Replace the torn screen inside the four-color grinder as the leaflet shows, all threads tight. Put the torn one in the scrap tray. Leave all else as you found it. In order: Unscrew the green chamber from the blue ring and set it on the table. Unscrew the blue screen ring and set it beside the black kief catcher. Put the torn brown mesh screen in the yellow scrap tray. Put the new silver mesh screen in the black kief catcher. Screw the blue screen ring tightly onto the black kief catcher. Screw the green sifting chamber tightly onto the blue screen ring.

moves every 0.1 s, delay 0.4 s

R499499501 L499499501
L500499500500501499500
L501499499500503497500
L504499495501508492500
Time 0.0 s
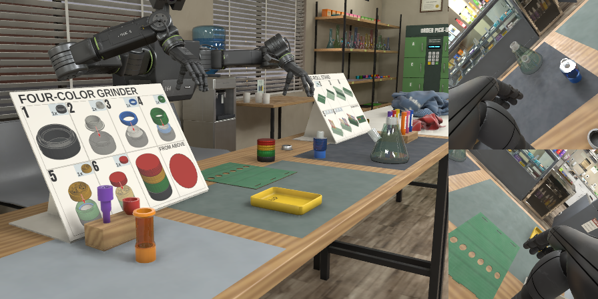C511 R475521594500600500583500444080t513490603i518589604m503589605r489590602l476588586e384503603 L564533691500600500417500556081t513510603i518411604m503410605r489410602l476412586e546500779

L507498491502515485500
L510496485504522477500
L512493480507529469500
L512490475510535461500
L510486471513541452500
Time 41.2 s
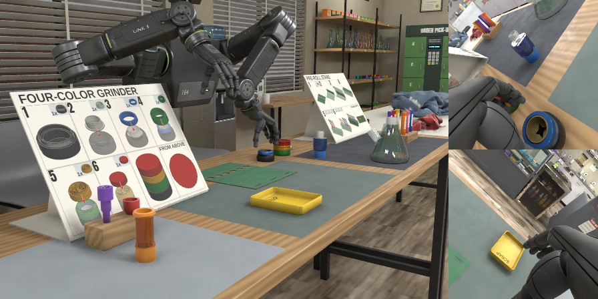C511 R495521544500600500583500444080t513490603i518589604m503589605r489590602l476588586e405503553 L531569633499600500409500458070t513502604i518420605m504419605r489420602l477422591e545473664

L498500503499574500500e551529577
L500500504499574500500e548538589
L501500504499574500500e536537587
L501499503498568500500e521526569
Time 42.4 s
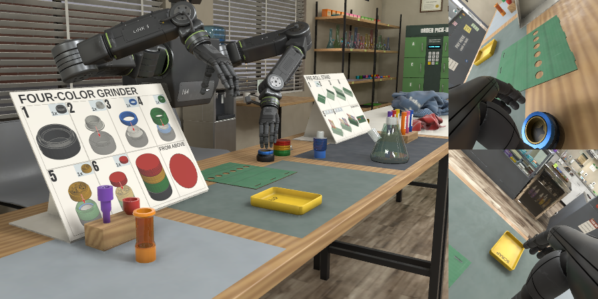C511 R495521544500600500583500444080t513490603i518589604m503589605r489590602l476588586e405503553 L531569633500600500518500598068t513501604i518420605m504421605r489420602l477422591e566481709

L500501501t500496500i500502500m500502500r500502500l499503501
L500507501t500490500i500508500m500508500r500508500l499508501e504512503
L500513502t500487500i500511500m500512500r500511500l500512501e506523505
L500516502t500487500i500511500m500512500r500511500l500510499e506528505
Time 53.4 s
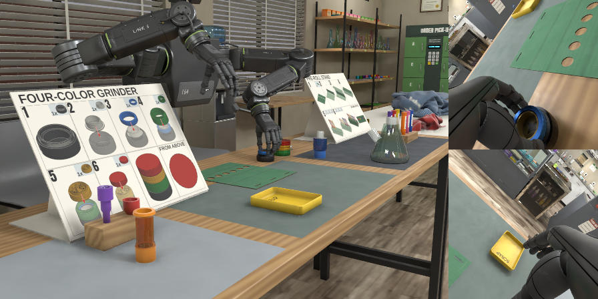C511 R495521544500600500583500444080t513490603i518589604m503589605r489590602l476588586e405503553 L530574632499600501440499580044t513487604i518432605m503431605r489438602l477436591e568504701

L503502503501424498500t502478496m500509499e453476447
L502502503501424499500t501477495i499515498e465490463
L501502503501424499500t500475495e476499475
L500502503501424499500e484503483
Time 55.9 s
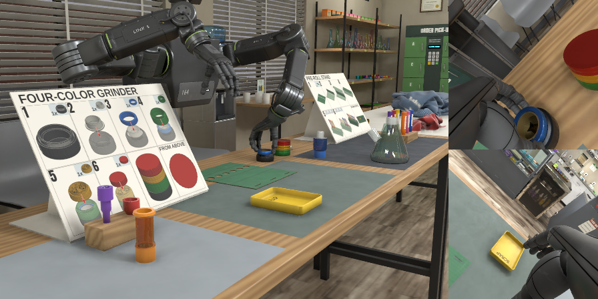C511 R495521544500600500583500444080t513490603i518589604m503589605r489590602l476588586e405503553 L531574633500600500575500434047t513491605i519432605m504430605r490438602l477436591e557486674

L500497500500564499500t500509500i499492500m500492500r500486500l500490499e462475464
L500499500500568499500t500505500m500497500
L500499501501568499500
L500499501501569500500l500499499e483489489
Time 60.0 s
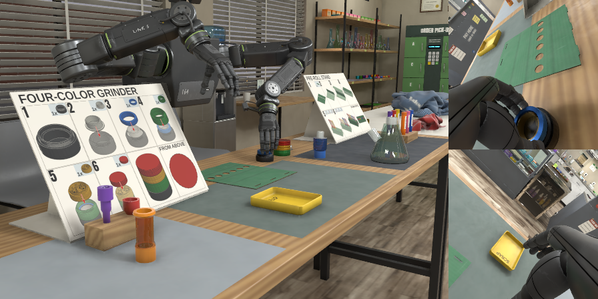C511 R495521544500600500583500444080t513490603i518589604m503589605r489590602l476588586e405503553 L530574633500600500505500600045t513489605i518432605m503431605r490437602l477436592e569496712

L500503501500438501500t500482497i500512499e496518455
Re501502500 L498503500500433501500t500481496i499513498r500503499e488483424
L498503501500434500500t500480496i499514498m500510498r500503499e471443400
L500503502501433499500t501479496e452425394
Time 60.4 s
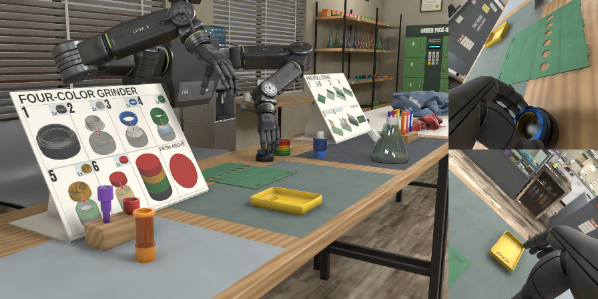C511 R495521544500600500583500444080t513490603i518589604m503589605r489590602l476588586e405503553 L530574633500600500483500598044t514488604i518432605m503432605r490438602l477437592e569503711

L502503503501430498500t503478495i499515498m500511498e441435406
L502502503501426498500t503477495e444459428
L502502503501424498500e454478448
L501503503501424499500e465491463
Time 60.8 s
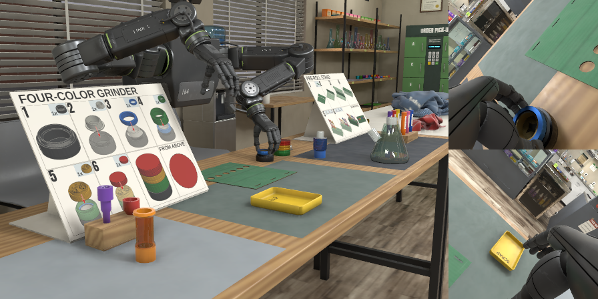C511 R496522544500600500583500444080t513490603i518589604m503589605r489590602l476588586e405503553 L530574632498600500420498560043t511487604i518432605m503431605r489438602l477438592e562490683

L501503503501424499500t501475495i499515498e475499474
L500503503501424500500e485504483
L500503502501424500500e494508491
L499503502500424500500
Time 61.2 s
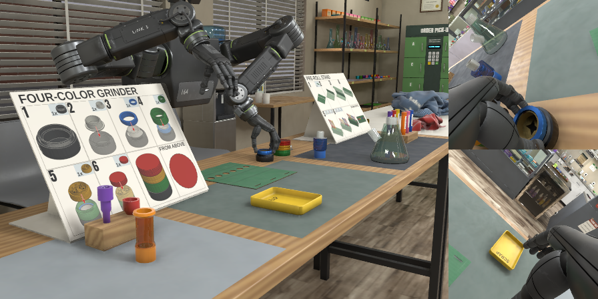C511 R495521544500600500583500444080t513490603i518589604m503589605r489590602l476588586e405503553 L531574632499600499402499479043t514488604i518433605m503432605r489439602l477438592e546479663

L499503502500424500500
L499504502500424500500
L499504502500425500500t499474494e530522527
L499505502500431500500
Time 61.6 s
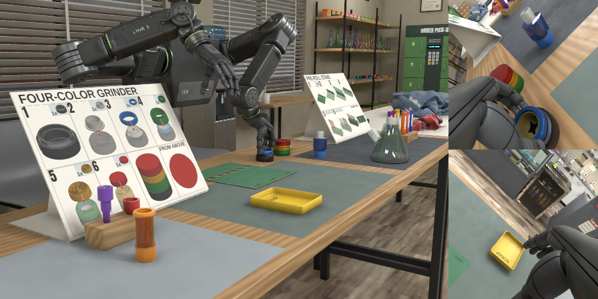C511 R495521544500600500583500444080t513490603i518589604m503589605r489590602l476588586e405503553 L531574633500600500454500411043t514489604i518433605m503433605r489440602l477438592e544480660

L499505502500442501500
L500503502500459501500
L499500501
L499495501
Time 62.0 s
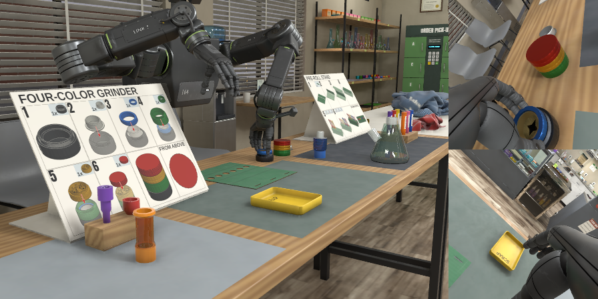C511 R495521544500600500583500444080t513490603i518589604m503589605r489590602l476588586e405503553 L531574633501600500539499408043t513489604i518433605m503433605r489440602l477438592e553486668

L499490500500497500500
L500486501
L500485501
L500489502
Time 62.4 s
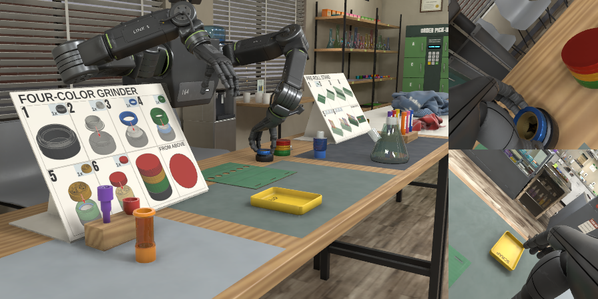C511 R495521544500600500583500444080t513490603i518589604m503589605r489590602l476588586e405503553 L531574633500600500575500433043t512489604i518434605m503433605r489439602l477438592e557487674

hold
hold
L500499501
hold
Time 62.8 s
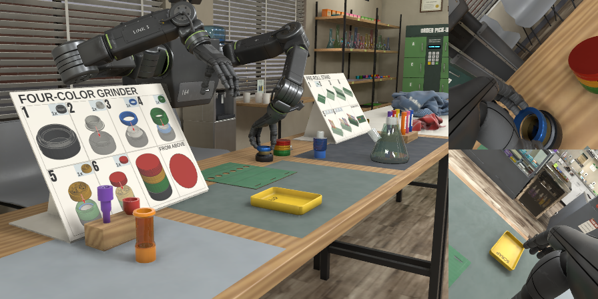C511 R495521544500600500583500444080t513490603i518589604m503589605r489590602l476588586e405503553 L531570633500600500576500435043t512489604i517433605m503433605r489439602l477438592e557484675

Lt502474494
L500499501500503500500
L500500501500512500500
L500500501500525500500
L499500501500543500500e481495474
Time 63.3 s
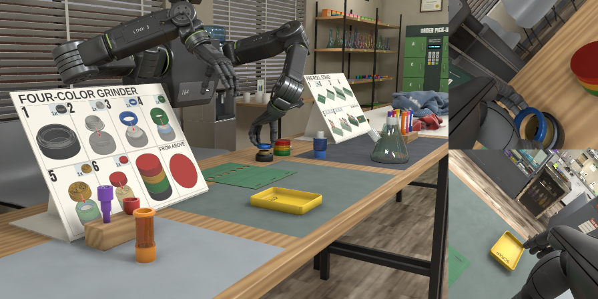C511 R495521544500600500583500444080t513490603i518589604m503589605r489590602l476588586e405503553 L531569633500600500576500435043t512489604i517433605m503433605r489439602l477438592e557484675

L499499501500557500500e469482466
L499499501500566500500e462476464
L500498501500569499500
L506494499500570499500
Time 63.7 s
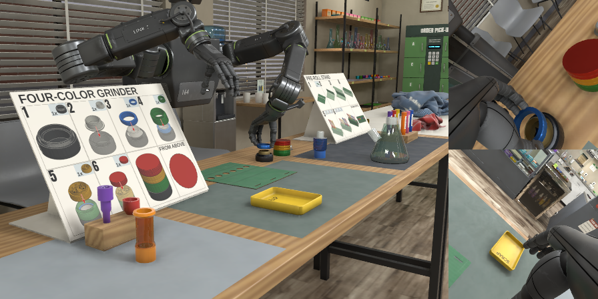C511 R495521544500600500583500444080t513490603i518589604m503589605r489590602l476588586e405503553 L531569633500600500557500418043t512489604i517433605m503433605r489439602l477438592e554483671

L514491495500570500500
L527493488501570500500e498489504
L538499481500570499500e513500513
L545509478500570499500e521508518
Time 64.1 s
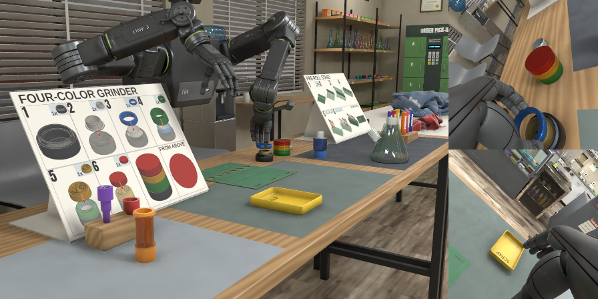C511 R495522544500600500583500444080t513490603i518589604m503589605r489590602l476588586e405503553 L531569633500600499482499402043t512489604i517433605m503433605r489439602l477438592e544476661

L544519478499568499500e521510518
L533525484499558499500e519513516
L520526491499544499500e519520514
L509522497499526499500e515521509
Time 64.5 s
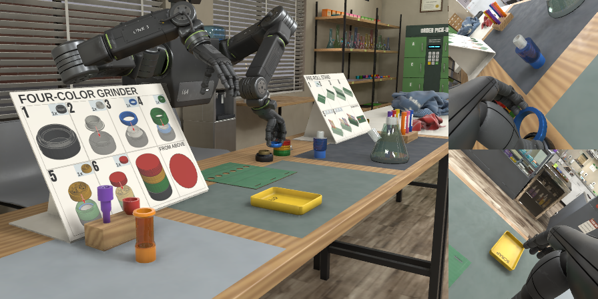C511 R495521544500600500583500444080t513490603i518589604m503589605r489590602l476588586e405503553 L543568627499600500416499446043t512489604i517433605m503433605r489439602l477438592e546474665

L503517500
L501511501499504500500
L500507501e505511502
Le505507504
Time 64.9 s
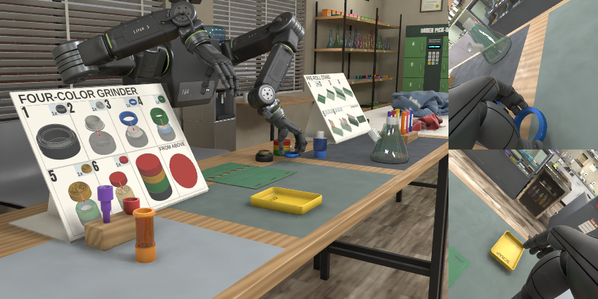C511 R495521544500600500583500444080t513490603i518589604m503589605r489590602l476588586e405503553 L552577623500600501400500499043t512489604i517433605m503433605r489439602l477438592e552479670

hold
hold
hold
L500500501t501482497i499510499m501507499
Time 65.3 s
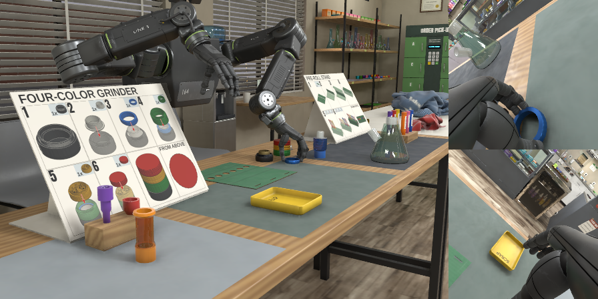C511 R495521544500600500583500444080t513490603i518589604m503589605r489590602l476588586e405503553 L552580623500600500400500503043t512489604i517433605m503433605r489439602l477438592e554483670

L500499501t500495500i500503500m500502500r500501500
Lt500501500i500499500m500499500r500499500l500499500
L500498501t500501500i500499500m500499500r500498500l500498500
L499497501t500501500i500498500m500498500r500497500l500497500
L499496501t500502500i500498500m500498500r500497500l500497500
L500492501t500506500i500494500m500494500r500492500l500492500
L499486502500502500500r500489500l501490500
L492476505500510500500m500497500
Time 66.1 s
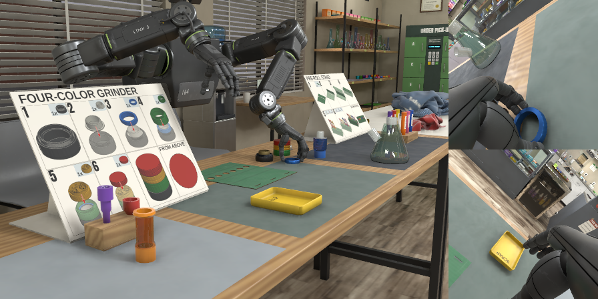C511 R495521544500600500583500444080t513490603i518589604m503589605r489590602l476588586e405503553 L552580623500600500400500503047t512491604i517432605m503431606r489438602l477437592e554483671

L482468510500520500500t500501500
L463469518500535500500l500498499e507477527
L448477525500546500500t500499500e509483528
L447491526500546500500
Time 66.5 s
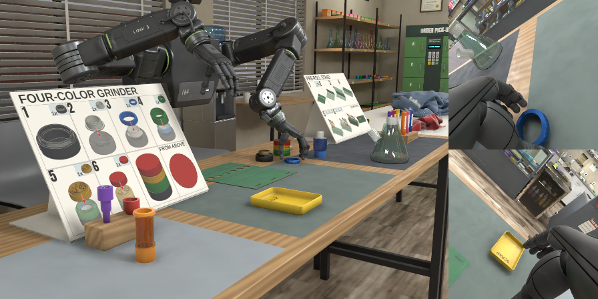C511 R495521544500600500583500444080t513490603i518589604m503589605r489590602l476588586e405503553 L552576623500600500400500504058t512496605i517426606m503425606r489428602l477426592e554479673

L456502521500538501500l500501501e509505513
L473506513500524501500e508509508
L487504507l500501500e505508505
Ll500499500e503504503
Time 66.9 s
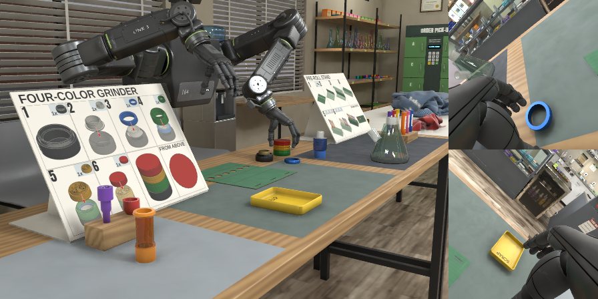C511 R495521544500600500583500444080t513490603i518589604m503589605r489590602l476588586e405503553 L539567628501600500410501544059t512496604i517425605m503425606r489426602l477424591e556472681

hold
hold
hold
L498508501t500494500i500505500m500506500r501506500l500507501
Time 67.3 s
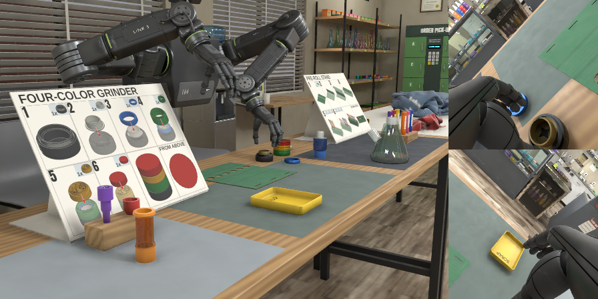C511 R495522544500600500583500444080t513490603i518589604m503589605r489590602l476588586e405503553 L530568632500600500425500566058t512496604i517425605m503425606r489426602l477425591e558475683

L496515500t500489500i500511500m500511500r501512500l500512501
L497519501t500488500i500511500m500512500r500512500l500512500
L498516501t500489500i500511500m500513500r500512500l500509499e504520495
L499511501t500490500i500511500m500506500r500505500l500508500e504515499
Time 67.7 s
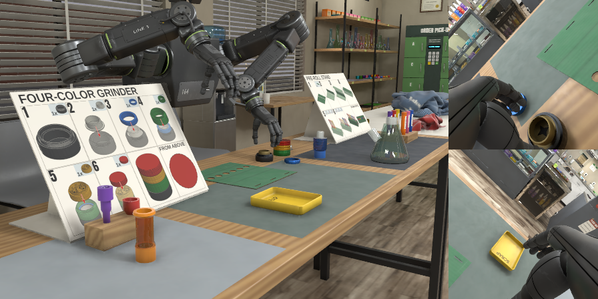C511 R495521544500600500583500444080t513490603i518589604m503589605r489590602l476588586e405503553 L530568632500600500425500566058t512496604i517426605m503426606r489426602l477424591e558475682

Lt500495500i500506500m500501500r500505500l500505500e504509501
Lt501497499i500502499m501503498r500504500l500504500
Lt502491498i500504498m501505498
Lt502487497i500507498m500506498
